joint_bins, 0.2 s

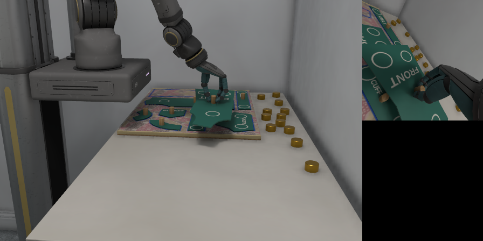R joints 59 31 51 145 12 -18 -47, 392 10 93, 0 0 -100, 97 25 0, 9, tips 12 28 105, 18 50 105, 3 49 105. Torso joints 566. Base. Camera 423 -1047 365, -11 94 -31, 99 12 0

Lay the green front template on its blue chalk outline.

110 132 129 125 124 133 121 0 128 128 128 128 128 128 128 128 128 128 128 128 128
